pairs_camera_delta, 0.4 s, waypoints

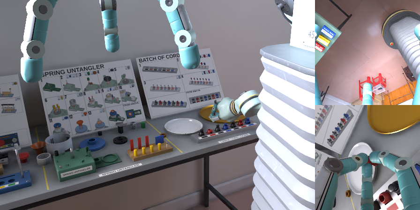R 235 34 1256, -34 16 93, 23 97 -8, 5, tips 0 -7 146, 11 6 146, -11 5 146. L -46 -54 317, 5 94 34, -15 -33 93, 142, tips 0 82 147, 71 -41 147, -71 -41 147. Base. Camera 553, -5 -94 -34

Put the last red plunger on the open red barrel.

R: position x=-23 y=+22 z=-55 rotation rx=+14.2 ry=-2.8 rz=+5.7 grip=-5 thumb thumb_x=+0 thumb_y=+3 thumb_z=-1 index index_x=-5 index_y=-3 index_z=-3 middle middle_x=+6 middle_y=-2 middle_z=-3 | L: position x=+0 y=+1 z=-1 | base forward=+0 left=+0 turn_left=+0.0
